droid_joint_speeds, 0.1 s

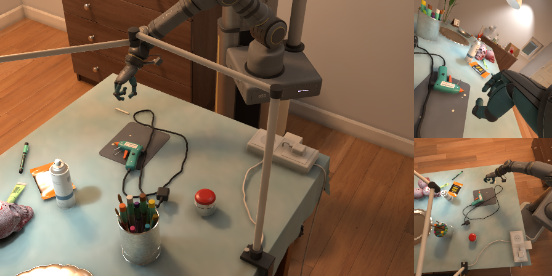R joints 69 37 -25 96 -94 -41 94, 182 -526 133, 28 -3 -96, 47 -87 16, 9, tips 14 24 90, 15 55 91, 5 37 62. Torso joints 502. Camera 1631 -621 1188, -74 19 -65, 23 97 2

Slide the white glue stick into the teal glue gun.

[0.25, 0.48, -0.13, -0.41, -0.25, -0.23, -0.31, 0.89, 0.000, 0.000, 0.000, 0.000, 0.000, 0.000, 0.000, 0.000, 0.000, 0.000]
